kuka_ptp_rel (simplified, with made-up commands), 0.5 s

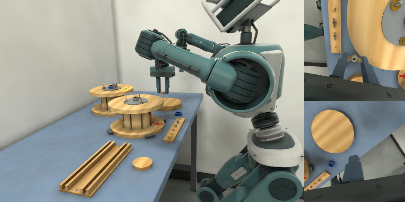R joints 111 84 -86 107 -80 114 -126, 355 -433 218, 0 0 -100, -47 -88 0, 0. L joints 112 -6 -98 82 -67 84 -15, 382 -117 165, 1 0 -100, 99 -16 0, 31. Torso joints 327. Base. Camera 81 905 424, 32 -91 -28, -95 -32 -5

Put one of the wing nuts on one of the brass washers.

R: PTP_REL {A1 -0.03, A2 0.05, A3 -0.02, A4 0.04, A5 -0.02, A6 -0.05, A7 -0.02}
L: PTP_REL {A1 3.72, A2 0.69, A3 -6.15, A4 -7.41, A5 5.85, A6 -1.29, A7 38.34}
L: GRIP(0.0)
